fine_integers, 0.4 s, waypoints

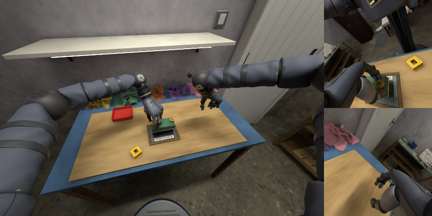R 566 -266 148, 0 0 -100, 33 -94 0, 36, tips 15 22 124, 24 72 125, 6 72 125, -10 40 66, -21 39 60. L 492 34 119, 0 -1 -100, 77 64 0, 29, tips 15 -25 124, 23 -69 125, 6 -69 126, -10 -40 66, -21 -39 60. Base. Head -2 43. Camera 133 -2 557, 73 -2 -69, -3 -100 0
56591,-26551,14822,30977,5218,8,3558,1508,2165,12399,2363,7237,12514,600,7208,12486,-976,4011,6587,-2076,3906,5951,49189,3351,11897,13335,28433,-91,2887,1464,-2486,12432,2338,-6883,12533,648,-6864,12553,-966,-4014,6612,-2112,-3885,5963,0,0,0,-334,7548

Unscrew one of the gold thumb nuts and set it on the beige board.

56529,-26610,14811,30985,5217,37,3522,1513,2193,12394,2373,7252,12502,601,7149,12491,-975,4050,6650,-2142,3940,6040,49190,3339,11802,19875,24312,3,2844,1476,-2468,12434,2336,-6888,12531,649,-6870,12549,-968,-4019,6628,-2089,-3885,5965,-13,0,10,-366,7548
